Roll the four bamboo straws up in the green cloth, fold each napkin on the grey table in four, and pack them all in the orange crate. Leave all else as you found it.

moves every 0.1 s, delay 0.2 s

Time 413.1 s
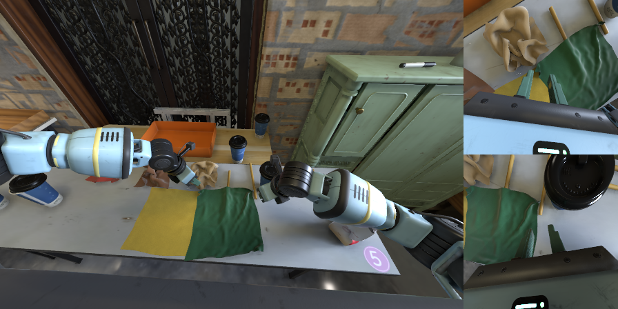C546 R532631324484593534590500543030e609591270 L465631342525594524571500429030e390548292 E503545

R524481502492486494500 L503490496494487504500
R523480502492486494500 L503489496494487504500
R523481502492487493500 L503489496494486503500
R524481502492487493500 L503489496494486503500
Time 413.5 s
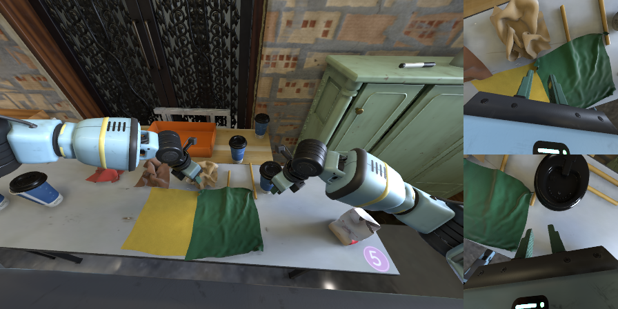C546 R541624324488597522581497558030e613582273 L466628340515597520582499443030e395544295 E503545

R524480502492486494500 L503489495494486504500
R524480502492486494500 L503489495494487504500
R523482502492488494500 L503489496494487503500
R514489501495493496500 L502494498496492502500e508493503
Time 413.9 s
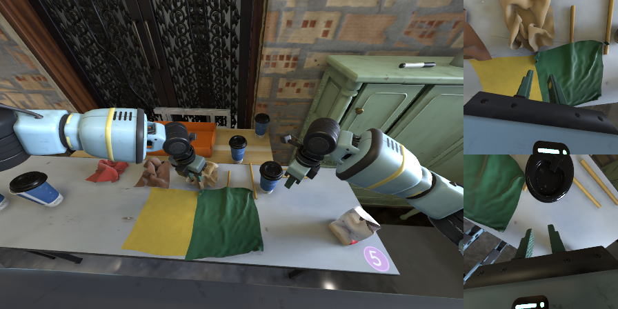C546 R552615325495600506565498576030e615575275 L467622338506599513593499464030e400541297 E503545

R505496501498497498500
L500500500
hold
hold
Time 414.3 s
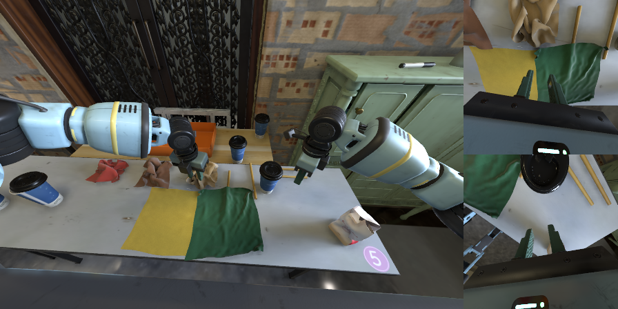C546 R558611326500600500558500582030e615570276 L468620337502600508596500473030e403538299 E503545

hold
B505500500
B517500500
B530500500
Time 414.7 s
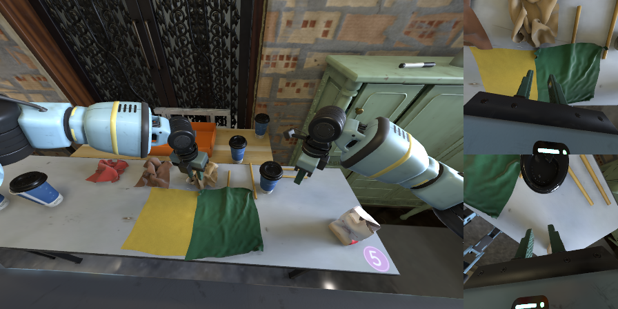C546 R558611326500600500558500581030e615570276 L468620337502600508596500473030e403538299 E503545

L500503504 B537500500
B533500500
B519500500
hold
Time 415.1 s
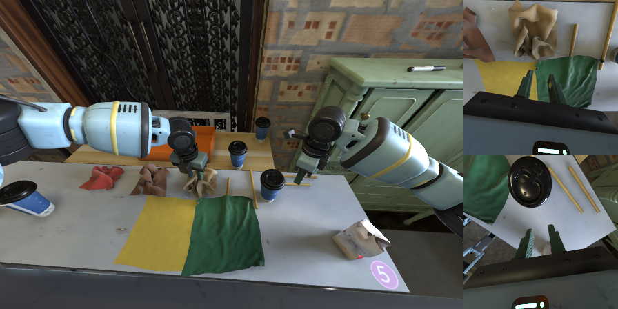C546 R558611326500600500558500581030e615570273 L468620337502600508596500473030e402538296 E503545

hold
hold
hold
hold
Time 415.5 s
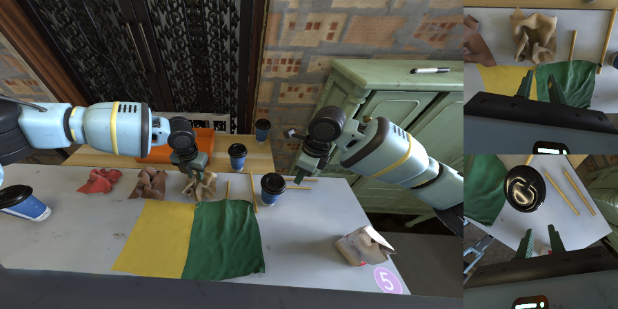C546 R558611326500600500558500581030e615571278 L468620337502600509596500473030e403538300 E503545

hold
hold
hold
hold
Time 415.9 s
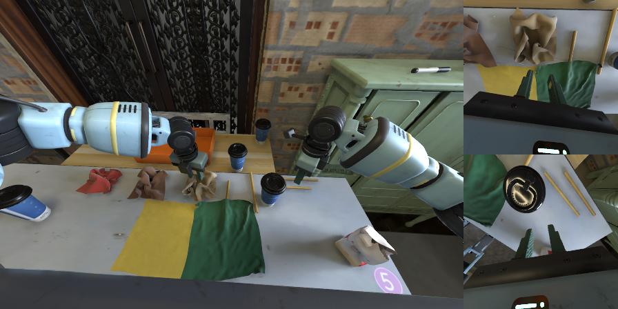C546 R558611326500600500558500581030e615570276 L468620337502600508596500473030e403538299 E503545

R507503510500493500500 L512507504498497500500
R514505519500485500500 L524513507497494501500
R517506523500482500500 L530516508496493501500
R517506523500482500500 L530515509496493501500
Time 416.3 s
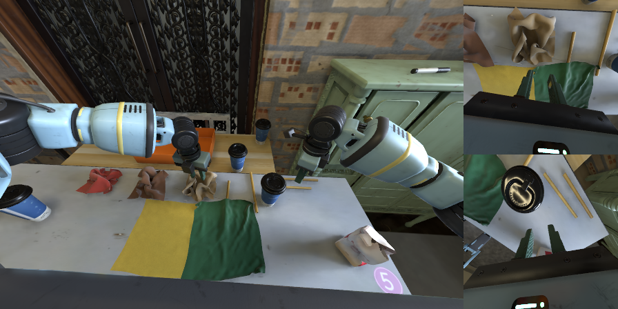C546 R560612329500600500552500585030e615570277 L472622338502600507597499476030e405539300 E503545

R516506522500483500500 L529516508497493501500
R515507521501483500500 L528516507497493501500e535512508
R512516519501487500500 L523517506498495500500
R508526516500491500500 L518518504500497500500
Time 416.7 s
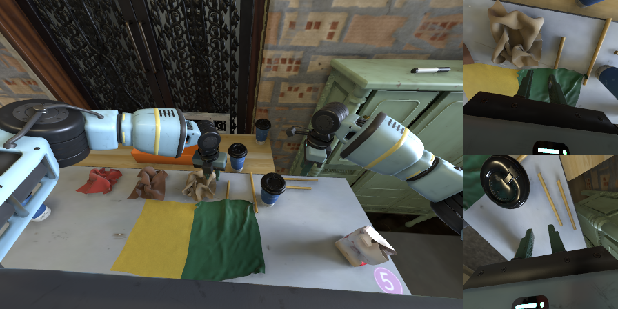C546 R567614338500600499528501596030e614569278 L484628341500600501599500486030e420546305 E503545

R506531513500492500500 L515519503501497500500
R505531513501492500500 L514519503501497500500
R506531513501492500500 L514519503500497499500
R506528513501493500500 L514517502500497499500
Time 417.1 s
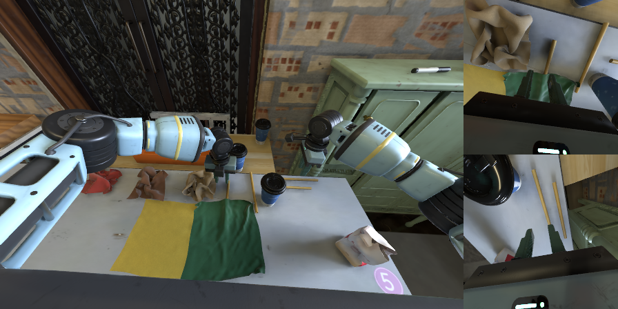C546 R570625345500600499513501599030e611571279 L492636343500600500600500492030e430551306 E503545

R504517508500496500500 L509511501
R501506502
hold
hold
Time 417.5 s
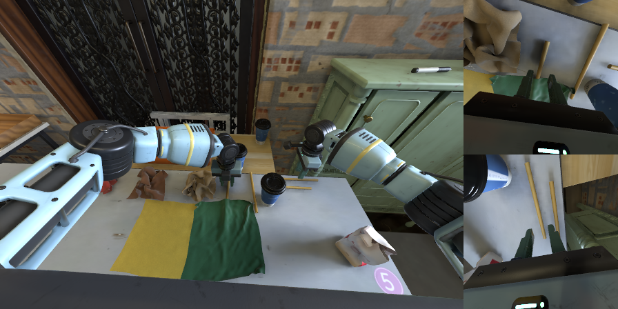C546 R572635349500600499504501600030e607575280 L497642344500600500600500495030e436557306 E503545

R499517500 L501510498
R499534499e494511498 L502519496500501500500
R499542498500501500500e493514498 L502524494500502500500
R499538499 L502521495500502500500
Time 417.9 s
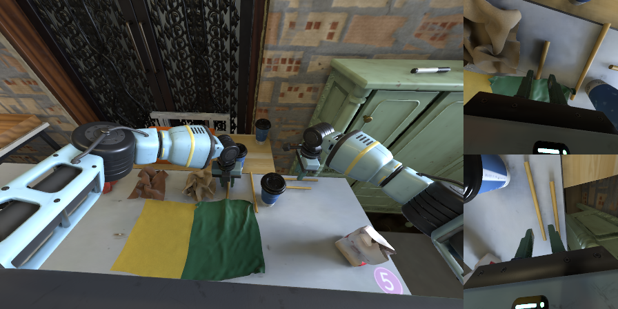C546 R572640349500600499504501600030e606576281 L497645343500600500600500495030e437558306 E503545

R498531498 L502521495
R499521500 L501517498e507507498
R499517500 L500516498
R500516500 L500514499
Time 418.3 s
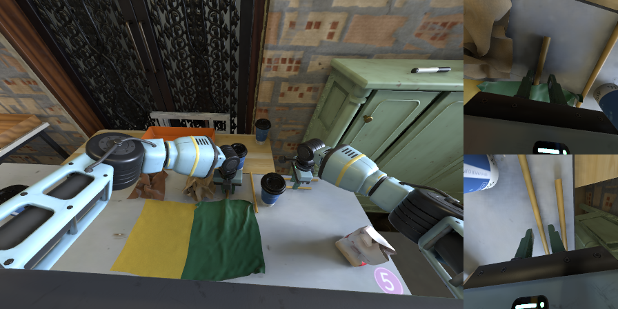C546 R571654349500600500505500600030e603582280 L498654341500600500600500493030e439564305 E503545

R500510500 L500509499
hold
R500501500
R500501500500500500492 L500502500500500500492
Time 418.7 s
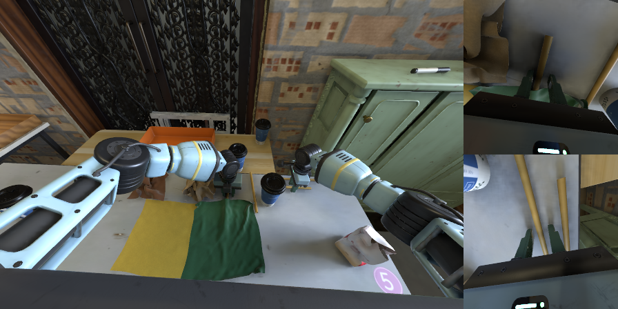C546 R571660349500600500505500600030e600585280 L498659341500600500600500493030e441567304 E503545

hold
hold
hold
R500499501500500500492 L500502500500500500492
